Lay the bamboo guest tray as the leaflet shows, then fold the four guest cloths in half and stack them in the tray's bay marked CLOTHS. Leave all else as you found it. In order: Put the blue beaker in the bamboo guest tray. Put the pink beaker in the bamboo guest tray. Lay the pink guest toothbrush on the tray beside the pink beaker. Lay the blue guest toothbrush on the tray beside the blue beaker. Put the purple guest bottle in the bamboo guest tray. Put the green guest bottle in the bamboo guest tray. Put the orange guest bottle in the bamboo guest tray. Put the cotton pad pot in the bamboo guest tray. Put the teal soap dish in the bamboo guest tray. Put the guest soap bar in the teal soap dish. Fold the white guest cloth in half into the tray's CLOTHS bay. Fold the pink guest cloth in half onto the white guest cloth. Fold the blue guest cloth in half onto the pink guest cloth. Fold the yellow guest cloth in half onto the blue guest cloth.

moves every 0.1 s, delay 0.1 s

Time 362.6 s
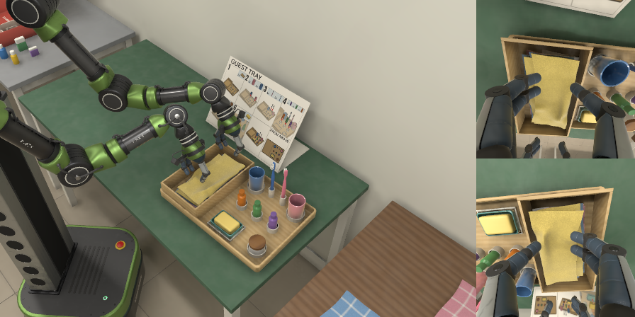C546 R461791514501600500427501569046t500468646i512531647m488531647e373749485 L490791545500600500573500431045t500532646i512470647m488469647e392746568

hold
R499499500
hold
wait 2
R497499501500499500500m500501500 L497499501i500499500
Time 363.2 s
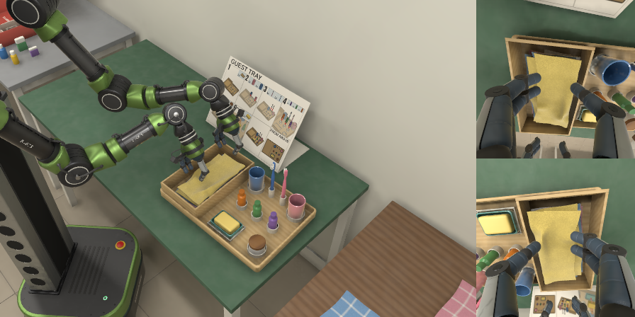C546 R461791514500600500427500569046t500468646i512531647m488531647e373749485 L490791545500600500573500431046t500532646i512469647m488469647e392746568

R496499503t500498500i500502500m500502500 L495498504500499500500t500502500i500497500m500498500
R492498506500497500500 L490498508500497500500
R489497509500496500500t500496500i500504500m500504500 L485497513500496500500t500504500i500496500m500496500
R485497513500495500500t500496500i500504500 L479497518500495500500t500504500m500496500
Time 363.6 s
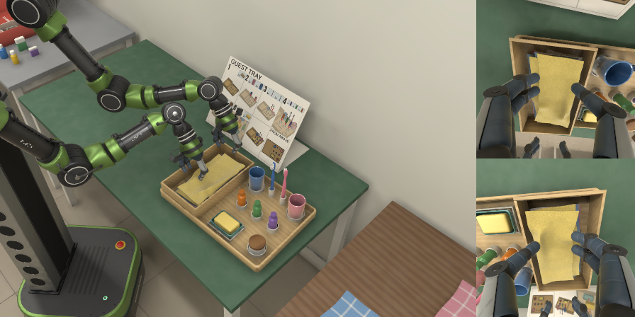C546 R459790516500600500426500567050t500466645i512533647m488533647e372750485 L488790547500600500574500433050t500534646i512467647m488467647e389748569

R483497516500494500500t500496500i500504500m500504500 L475496523500494500500t500504500i500497500m500496500
R481496519500493500500t500496500i500504500m500504500 L472497525500493500500t500504500i500496500m500496500
R479496520500492500500t500496500i500504500m500504500 L471496527501492500500t500504500i500496500m500496500
R479496520501492500500t500495500i500505500m500505500 L470496527501492500500t500505500i500494500m500495500
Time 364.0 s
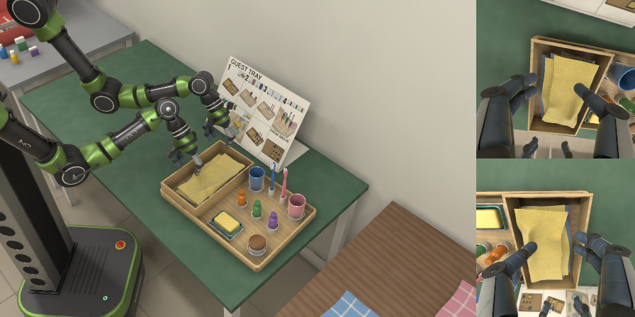C546 R454789522500600499421501561059t500461645i512537647m488537646e369751486 L480789556500600500579499439059t500539646i512463647m488463647e381752572

R479496520501492500500 L469496527500492500500i500496500
R479496520501492500500t500495500i500505500m500505500 L469496527500492500500t500505500i500494500m500495500
R479496521500492500500i500504500m500504500 L469496527500492501500i500496500m500496500
R479496521500492500500t500495500i500506500m500506500 L469496527501492501500t500505500i500494500m500494500
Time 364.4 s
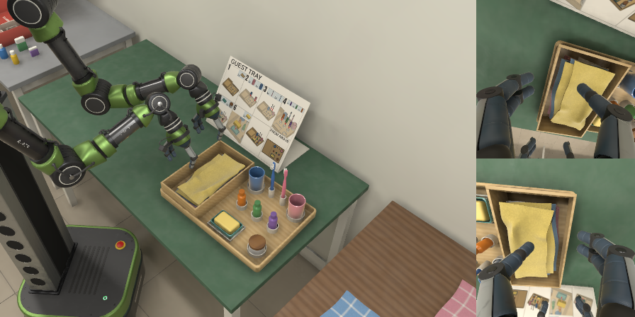C546 R447788529500600500416500554070t500456646i512543647m488543647e365752487 L470788565501600500584499446070t500544646i512457647m488457647e371756574

R480496521500492500500i500504500m500504500 L469496527501492501500i500496500m500496500
R479496521500492500500t500494500i500506500m500506500 L469496527501492500500t500506500i500495500m500494500
R479496521500492500500t500496500i500504500m500504500 L469496526500492500500t500504500
R479496521500492500500t500494500i500506500m500506500 L469496526500492500500t500506500i500494500m500494500
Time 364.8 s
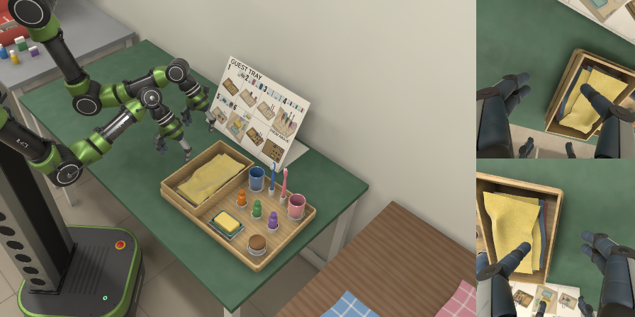C546 R441787536501600500411501546081t500450646i512548647m488548647e362752488 L460787574500600500589500454081t500550646i512452647m488452647e362758576

R479496521500492500500t500496500 L469495526500492500500
R480496521500492500500t500495500i500506500m500506500 L469495526500492500500t500505500i500494500m500495500
R480496522501492500500t500496500 L469496526500492500500t500504500m500496500
R480496522501492500500t500495500i500505500m500505500 L468496526501492501500t500505500i500495500m500494500
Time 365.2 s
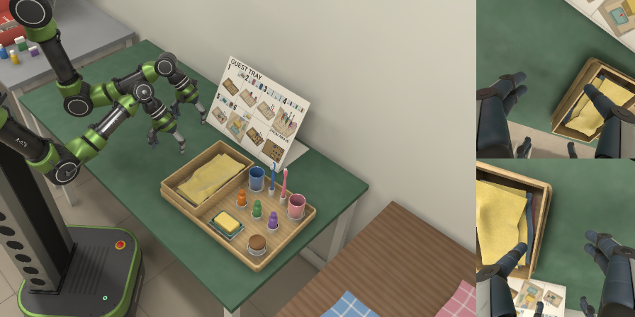C546 R435786544501600500407501537093t500445646i512554647m488554647e360753490 L451786583501600499593499462092t500555646i512446647m488446647e354759576

R480496522501492500500t500496500i500504500m500504500 L468496525501492501500t500504500i500496500
R479496522500492500500t500495500i500505500m500505500 L469495525501492500500t500505500i500495500m500495500
R480496522500492500500t500496500i500504500m500504500 L469496525500492500500t500505500i500495500m500496500
R479496522500492500500t500494500i500505500m500505500 L468496525500492500500t500506500i500494500m500495500
